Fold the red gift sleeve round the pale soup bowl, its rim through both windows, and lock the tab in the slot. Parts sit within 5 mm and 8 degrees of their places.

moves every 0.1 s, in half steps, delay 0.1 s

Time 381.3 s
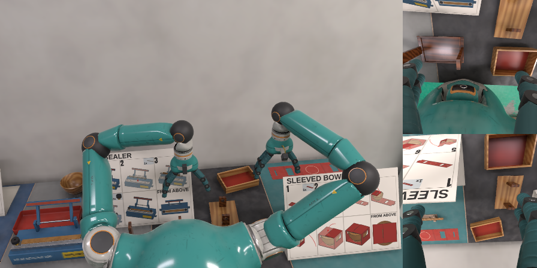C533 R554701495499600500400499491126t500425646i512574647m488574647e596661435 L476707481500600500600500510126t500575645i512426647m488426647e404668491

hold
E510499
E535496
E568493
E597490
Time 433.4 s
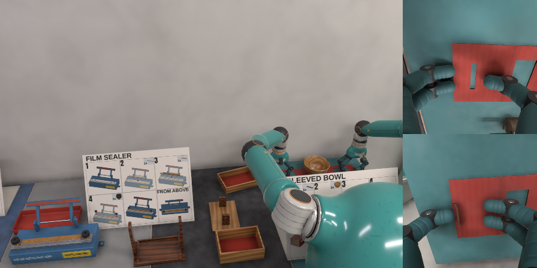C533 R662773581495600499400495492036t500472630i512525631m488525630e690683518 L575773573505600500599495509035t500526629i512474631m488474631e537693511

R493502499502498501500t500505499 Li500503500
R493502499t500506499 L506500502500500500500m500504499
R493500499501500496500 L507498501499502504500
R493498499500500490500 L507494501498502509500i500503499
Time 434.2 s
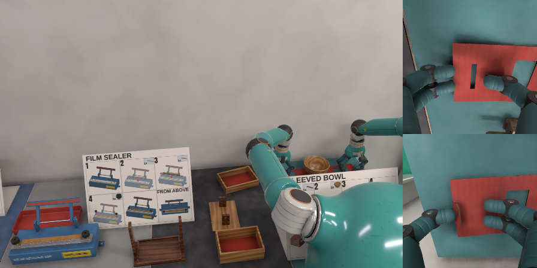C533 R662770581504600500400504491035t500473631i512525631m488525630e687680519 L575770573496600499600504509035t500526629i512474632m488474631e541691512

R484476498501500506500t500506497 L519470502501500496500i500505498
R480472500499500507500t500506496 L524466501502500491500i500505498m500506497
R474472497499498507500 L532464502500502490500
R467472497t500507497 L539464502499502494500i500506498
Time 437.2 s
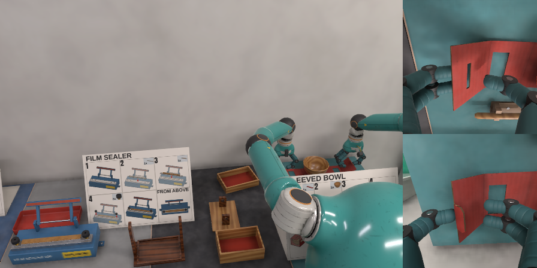C533 R655762580497600500400497491035t500474629i512525631m488525630e688676518 L582760574503600500600497508034t500526629i512475630m488475631e541687512

R471480498499500512500 L536474503501500488500
R471482498500500513500 L536480503500500487500
R468484498499500512500 L539482502500500487500
R467488497499500512500 L540486504503500487500
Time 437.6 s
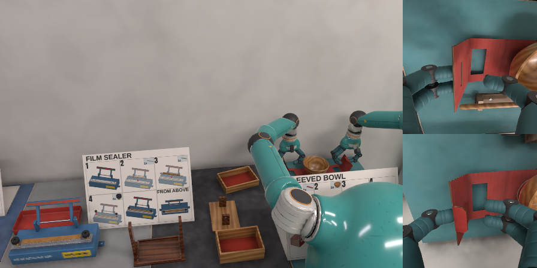C533 R650759580489599499401489491035t500474629i512525631m488525630e689675518 L590756574511599500599489508034t500526629i512475630m488475631e543686512

R467494497497500513500 L540492504503500487500
R468498495499500514500 L540498504500500487500i500500501
R471502498499500514500 L536502503500500487500
R488506499499500514500t500501500 L519506502502500484500
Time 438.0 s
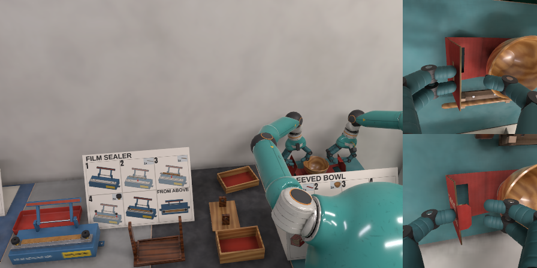C533 R643758579479598499403479491035t500473629i512525631m488525630e689676518 L598755575520598501598480508034t500526629i512474631m488475631e545688513

R506512499498500516500 L493514499502500481500
R527526501498500516500 L466530498501500483500
R539538505499500514500 L452546496501500486500i500500499
R538542504500502510500t500501501 L460554496501500488500i500500499
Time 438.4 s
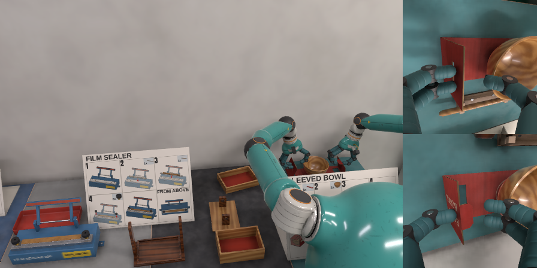C533 R647763579469595497405469491034t500474629i512525631m488525630e695682517 L593761575532595502594468508034t500526629i512475631m488475631e536693511

R523538503499502507500t500500501 L477552497
R510530500 L493540499500500497500
R500524500 L503526500
R494506501t500500499 L506508499
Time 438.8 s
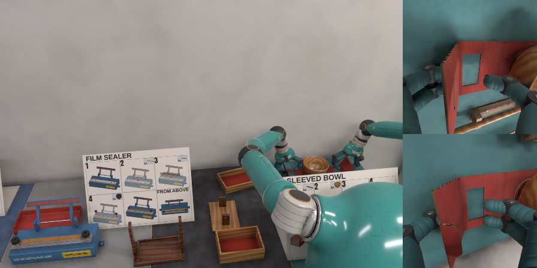C533 R650770579466594497406466492034t500474630i512525631m488525630e696687517 L590770575535594502593465508034t500526629i512475630m488475631e534699510

R493490499 L506492499
R491476498 L509478502
R488472499 L512470501
R483466499 L517466501i500501500
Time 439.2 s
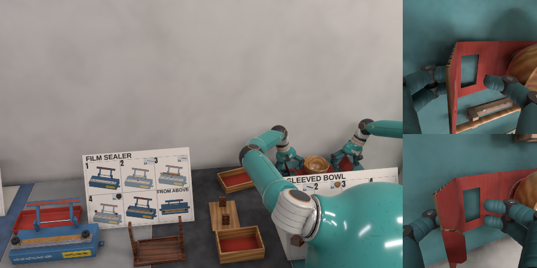C533 R648766579466594497406466492034t500474629i512525631m488525630e696685517 L592766575535594502593465508034t500526629i512474630m488475631e535696510

R480462500 L519464502
R477462497500498497500 L526464503500500503500
R472466496501498493500 L529468502500500510500m500501500
R467472497501500486500 L530472503498500516500
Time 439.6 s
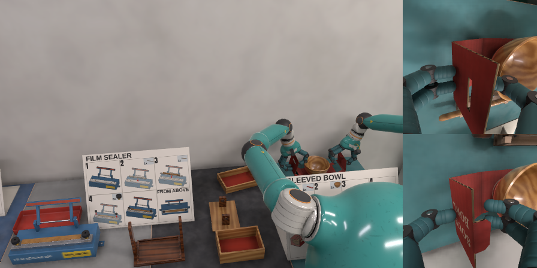C533 R642757579469595498405469491035t500474629i512525631m488525630e694679517 L598758575530595502595469508034t500526629i512475631m488475631e539692512

R471476498502500481500 L529476502498500519500
R498480499503494492500 L504480501499498507500
R533482503505488507500 L476484499499494494500
R558480507509478515500e556496483 L452484496498488486500e433488488
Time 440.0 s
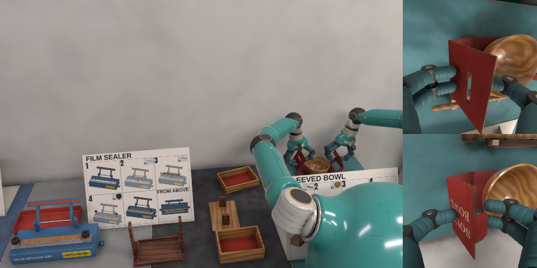C533 R643753579473596499405473487034t500474629i512525631m488525630e693675517 L598754575527596502596473510034t500526629i512475631m488475631e541688512

R566476506512466517500e559498480 L444478494498484483500
R558478504520452510500 L441476494494470482500
R543482503526442505500 L447478496488456486500
R533486503529438502500 L454484497486450489500
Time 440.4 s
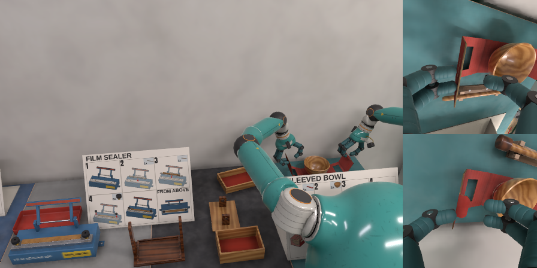C533 R656748580465594502420472447034t500474629i512525631m488525630e704675513 L585749574538592506585463536034t500526629i512475631m488475631e526686508

R535488504530440501500 L460484496485448490500
R530496503531440499500 L465494496485448490500
R526506503530438501500 L470504497485448490500
R522514502530438501500 L474516497485446490500
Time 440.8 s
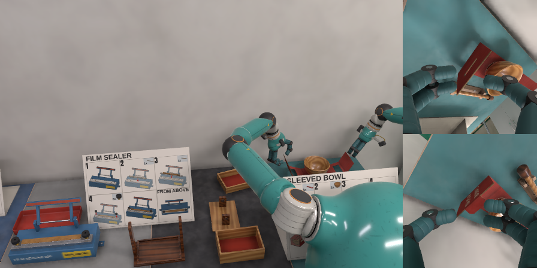C533 R661748581464593507448486416034t500474629i512525631m488525630e711676510 L579748574541591510565463566034t500526629i512475631m488475631e517684504

R520516503530440501500 L476520499483446492500
R519518502530438501500 L478522498483448492500
R517522501530438501500 L482524496485448490500
R510532500530442501500 L497540498486454492500
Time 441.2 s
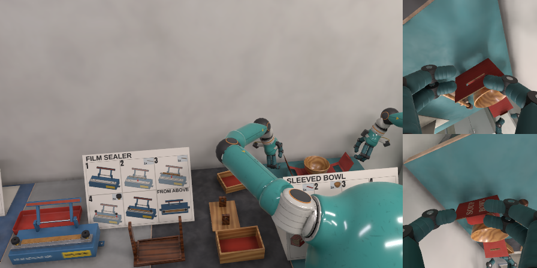C533 R665752581460591510491507401034t500474629i512525631m488525630e715681507 L574753573542589516531469590034t500526629i512475631m488475631e512685501

R497546498527444501500 L513552500489462494500
R480562497523456500500 L527562501492472497500
R467568494516470500500 L533558500495482496500
R474544495507484501500 L523538500497490498500
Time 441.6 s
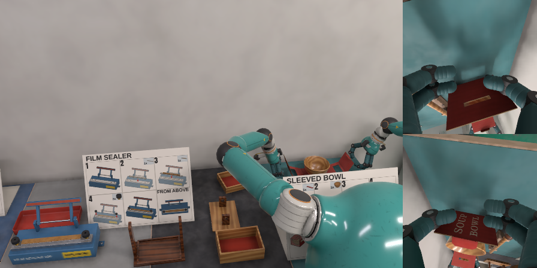C533 R662764580457589511523523406034t500474629i512525631m488525630e715690508 L579765573541589519510475596034t500526629i512475631m488475631e515690503

R490516500
R500500500
hold
hold
